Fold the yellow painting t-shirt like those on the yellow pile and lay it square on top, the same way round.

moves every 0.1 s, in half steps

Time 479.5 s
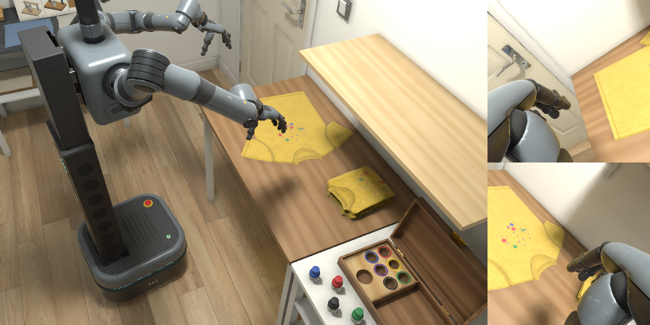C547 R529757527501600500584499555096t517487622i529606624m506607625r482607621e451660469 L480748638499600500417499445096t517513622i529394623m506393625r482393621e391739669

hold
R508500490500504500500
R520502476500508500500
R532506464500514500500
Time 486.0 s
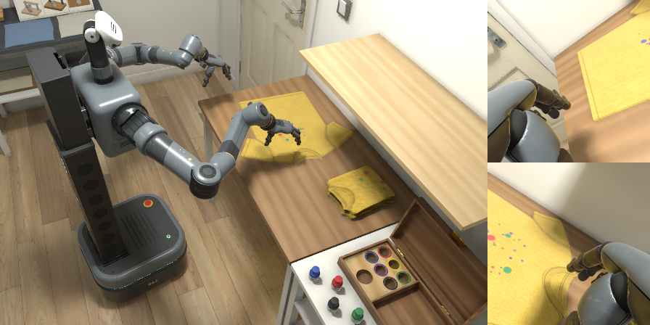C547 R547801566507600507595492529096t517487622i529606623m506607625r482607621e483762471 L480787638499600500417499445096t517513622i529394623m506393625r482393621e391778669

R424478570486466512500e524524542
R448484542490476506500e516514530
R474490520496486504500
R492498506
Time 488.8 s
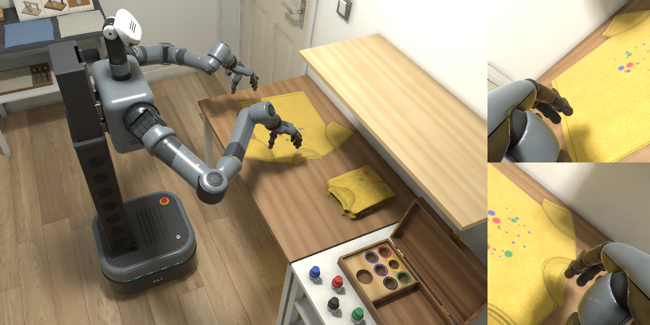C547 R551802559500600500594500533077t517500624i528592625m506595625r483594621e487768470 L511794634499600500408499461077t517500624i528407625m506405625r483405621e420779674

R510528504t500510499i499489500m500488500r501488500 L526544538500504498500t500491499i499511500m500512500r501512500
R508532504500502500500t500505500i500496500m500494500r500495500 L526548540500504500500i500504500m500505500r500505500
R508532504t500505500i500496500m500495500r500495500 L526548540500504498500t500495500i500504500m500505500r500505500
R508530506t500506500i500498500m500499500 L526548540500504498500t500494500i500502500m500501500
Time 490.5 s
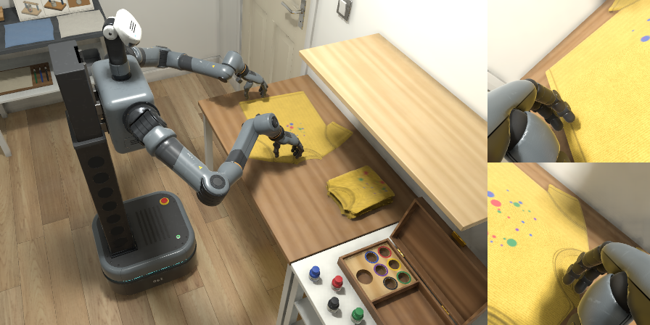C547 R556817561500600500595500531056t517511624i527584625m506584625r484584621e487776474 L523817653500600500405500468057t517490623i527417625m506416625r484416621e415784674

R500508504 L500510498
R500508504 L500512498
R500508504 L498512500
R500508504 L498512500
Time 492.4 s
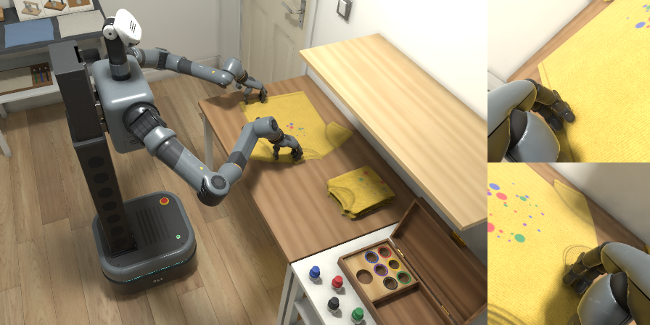C547 R556823563500600500595500531056t517511624i527584625m506584625r484584621e487779476 L523825653500600500405500468057t517490623i527417625m506416625r484416621e414786673

R500506500 L500506500
R500508500 L500508500
R500508500
R500508500 Li500499500
R500510500 L500508500
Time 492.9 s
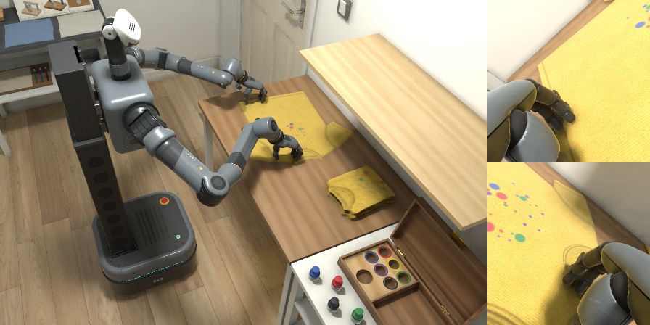C547 R556823563501600500595499531056t517510624i527583625m506583624r484584621e487779476 L523825653500600500405500468057t517490623i527417625m506416625r484416621e414786673

L500510500
hold
Lt500500501
Rt500499500
Rm500501501
Lt500501500
R500510500500500502500t500505500i500495500m500495500r500495500 Lt500497500i500505500m500505500r500505500
R500510500500500500500 L500510502500500502500
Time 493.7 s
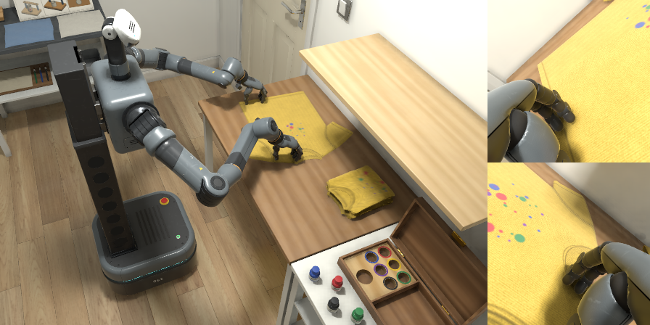C547 R556823563502600501595498531054t517511624i527582625m506582624r484582621e487779476 L523825653500600500405500468055t517489624i527418625m506418625r484418621e414786673

Rm500495500r500495500 L500508502498500504500t500496500m500505500r500505500
Rt500505500i500495500m500495500r500495500 Li500505500m500505500r500505500
Ri500495500m500495500r500495500 L500510500t500497500i500505500m500505500r500505500
Ri500495500m500495500r500495500 Lt500496500i500505500m500505500r500505500
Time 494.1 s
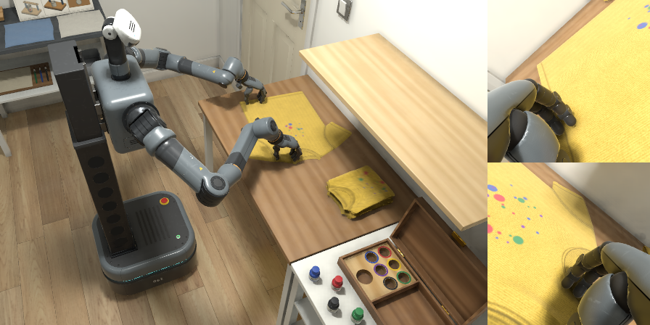C547 R556823564502600501595498531046t517514624i526578625m506577624r485576621e487779476 L523825653499600499405499468048t517487624i526423625m506423624r485423621e415786673

Rt500504500i500495500m500495500r500495500 Li500505500m500505500r500505500
Rt500505500i500495500m500495500r500495500 Lt500495500i500505500m500505500r500505500
Ri500495500m500495500r500495500 Lt500495500i500505500m500505500r500505500
Rt500505500i500495500m500495500r500495500 Lt500495500i500505500m500505500r500505500
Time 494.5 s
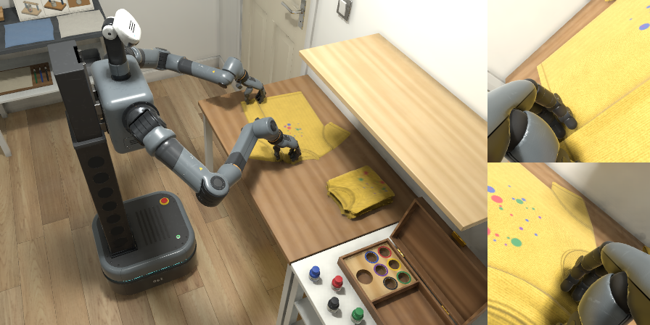C547 R556823564502600501595498531037t516517624i526572625m506571624r485570621e487779476 L523825653499600499405499468038t516483624i526428625m506429624r485430621e415786673

Rt500505500i500495500m500495500r500495500 Lt500494499i499505500m500505500r500505500
R500510498t500505500i499495500m500495500r500495500 Lt501493499i499505500m500504500r500505500
Rt500506500i499495500m500495500r500495500 Li499506500m500505500r500505500
Rt500506500i499494500m500495500r500495500 Lt500495500i499506500m500504500r500505500
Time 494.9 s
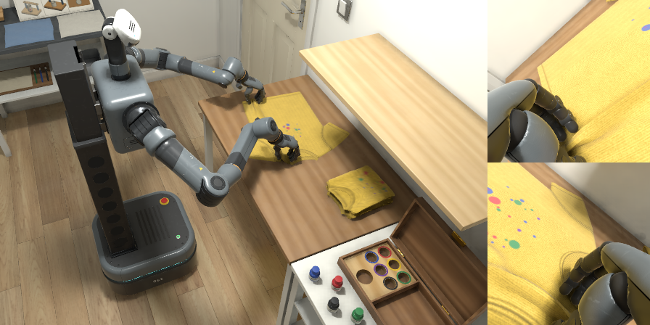C547 R556823564502600501595498531029t516521624i525567625m506566624r486564621e487779476 L523825653499600499405499468028t517477623i525433625m506433624r486435621e415786673

Rt500506500i499494500m500495500r500494500 Lt500496500i499506499m500504500r500505500
Rt501506500i499494500m500495500r500494500 Lt500496500i499506499m500505500r500505500
R500510498t501507500i499494500m500495500r501494500 Lt500496500i499506500r500505500
Rt501507500i499494500m500495500r501494500 L500510502t500495500m500504500r500505500
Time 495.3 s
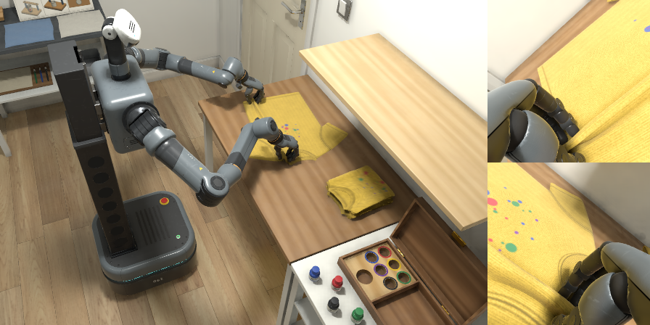C547 R556823564502600501595498531017t517526624i525561625m506560625r486558621e487779476 L523825652499600499405499468018t517474623i525440624m506439624r486441621e415786673

Rt500507500i499493500m500495500r501494500 Lt500495500i500504500m500504500r500506500
Rt500507499i499493499m500495500r501494500 Lt500495500i499506500m500505500r500506500
R500510498t500507499i499493499m500495500r501494500 Lt500495500m500505500r501506500
Rt500507500i499493499m500495500 Lt500495500i499506500m500505500r501506500
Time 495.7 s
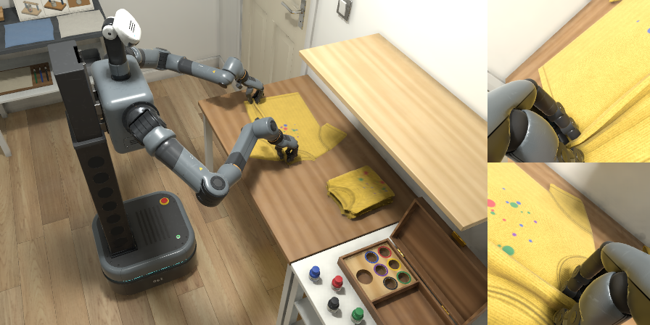C547 R556823564502600501595498531003t517533624i524553625m506553625r487549622e487779476 L523825653499600499405499468008t517469624i524445625m506444625r487449621e415786673

Rm500495500 Lt500494500i499507499m500505500
Ri500494499m500495500 Lt500494500i499507499m500505500
Rt501516495i499490497m500495498 Lt500493499m500506499
Rt503531487i498481492m500491495 Lt500497499m500506499
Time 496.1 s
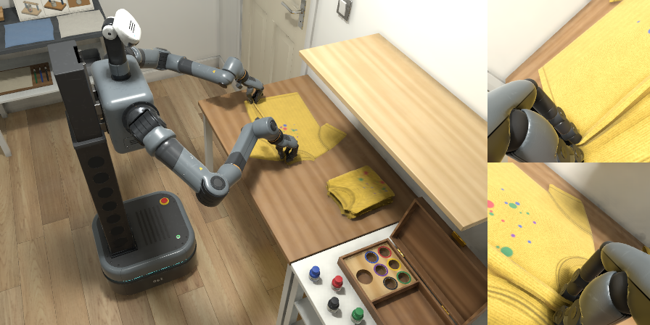C547 R556823564502600501595498531001t517534625i524551625m506551625r487548621e487779476 L523825652499600499405499468002t517467625i524449625m506448625r487452621e415786673

Rt506542478i498474487m500487492 Lt501484495i499509497m500504498
Rt506542478 Lt503470488i499517493m500508496
Lt506458479i498524488m500511493
hold
hold
Lt507460479
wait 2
Lm500511494
R500504498 L498506502
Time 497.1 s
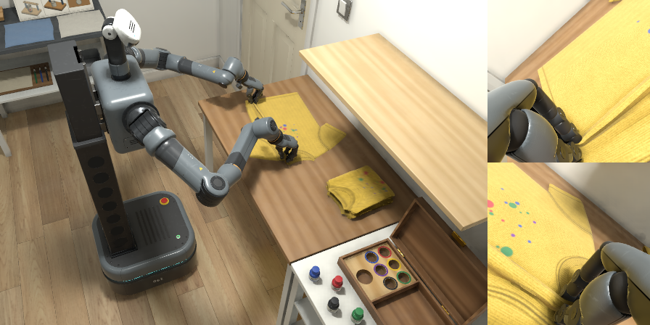C547 R556823564502600501595498531000t517535624i524551625m506551625r487548621e487779476 L523825652499600499405499468000t516464624i524450625m506450624r487452621e415786673

R498496498 L496496502
R498484496498500502500 L496486502
R498472496498500504500 L496474500500500502500
R498466498 L494466498
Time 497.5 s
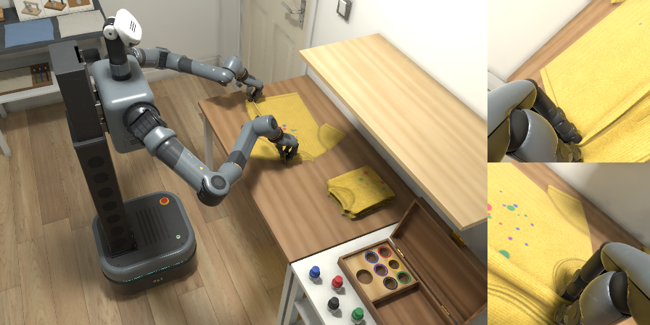C547 R556820563500600500595500531000t517535624i524551625m506551625r487548621e487778475 L523822652498600499405498468000t515464624i524450625m506450624r487453621e415785674

R498464498500500502500 L494464498500500502500
R496464498498498504500 L494462500
R496462498498498504500 L496462500500500502500
R498462498498500504500 L496464498500500504500
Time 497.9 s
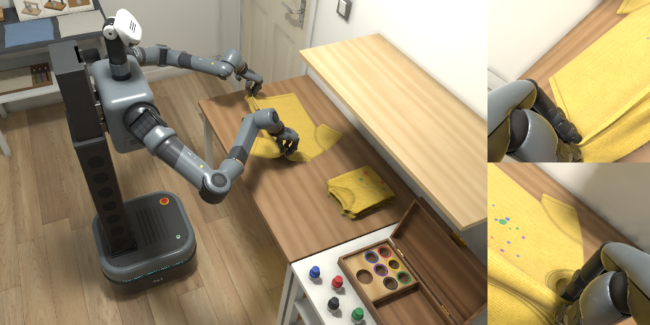C547 R555812563498600499595503532000t517535624i524551625m506551625r487548621e489775475 L521814652497600499405497468000t515464624i524450625m506450624r487453621e416782675

R498466498498500504500 L494466498
R498470498 L496470498500498502500
R498474498500500502500 L496474500500498502500
R498482498 L496482500
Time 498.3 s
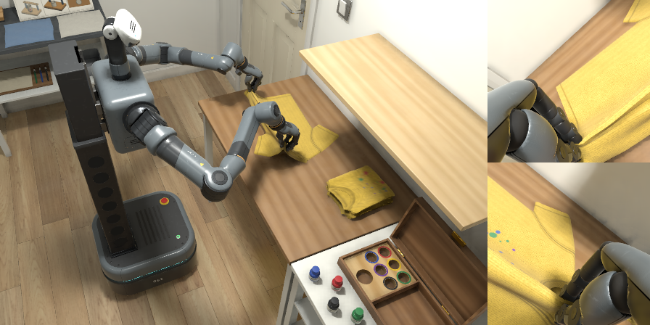C547 R554805562495600498595505532000t517535624i524551625m506551625r487548621e490772475 L520807652495600499406495467000t515464624i524450625m506450624r487453621e417779676

L498492500
hold
R500500500
hold
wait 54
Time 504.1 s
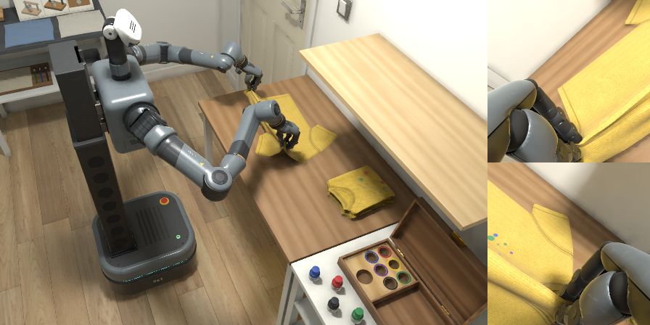C547 R554804562495600498595505532000t517535624i524551625m506551625r487548621e490772475 L520806652495600499406495468000t515464624i524450625m506450624r487453621e417779676

R498492500500498502500 L498490500
R498482498 L498482498500498502500
R498474498498498502500 L496476498
R498474498498498502500 L496474498498498502500
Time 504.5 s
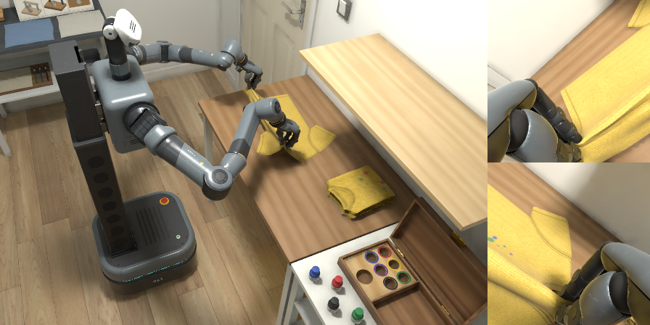C547 R554801562494600498594506533000t517535624i524551625m506551625r487548621e491770475 L520803651494600499406494467000t515464624i524450625m506450624r487453621e418778676

R496472496498496502500 L494472498498498502500
R496468496 L494468496500498502500
R494464496500498502500 L492464494500498504500
R494462494498496504500 L490464494498496504500
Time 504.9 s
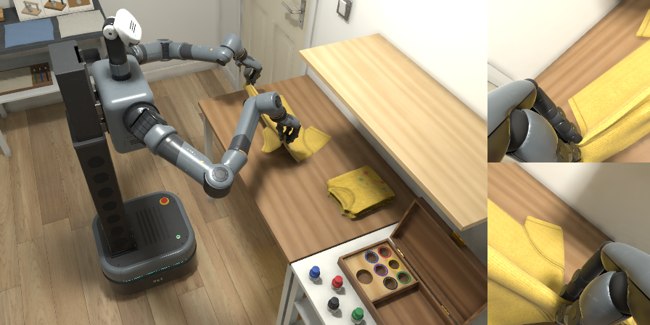C547 R553794561493600497593508535000t517535624i524551625m506551625r487548621e491767475 L518796650492600497407492465000t515464624i524450625m506450624r487453621e420776676

R492462494498496504500e506476498 L490462494
R492460494498496504500 L488460494498496502500e508476506
R492458492 L486458492498496504500e510476504
R490458492500496502500 L484456488500496504500
